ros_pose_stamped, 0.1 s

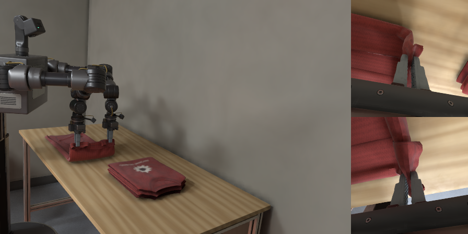R 347 -56 115, 0 0 -100, 50 -87 0, 8. L 515 42 114, 1 0 -100, 50 -86 0, 9. Base. Camera 608 -1689 665, 16 96 -22, 99 -14 10
right_pose: {position: {x: 0.3467, y: -0.0557, z: 0.1152}, orientation: {x: 0.966, y: 0.258, z: 0.001, w: 0.001}}
right_gripper: {position: 0.0076}
left_pose: {position: {x: 0.5146, y: 0.0421, z: 0.1144}, orientation: {x: 0.965, y: 0.261, z: 0.003, w: 0.001}}
left_gripper: {position: 0.0087}
base: {forward: 0.0000, left: 0.0000, turn_left: 0.000}

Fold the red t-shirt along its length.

right_pose: {position: {x: 0.3363, y: -0.0391, z: 0.1324}, orientation: {x: 0.966, y: 0.258, z: 0.000, w: 0.001}}
right_gripper: {position: 0.0066}
left_pose: {position: {x: 0.5058, y: 0.0587, z: 0.1322}, orientation: {x: 0.966, y: 0.260, z: 0.001, w: 0.000}}
left_gripper: {position: 0.0073}
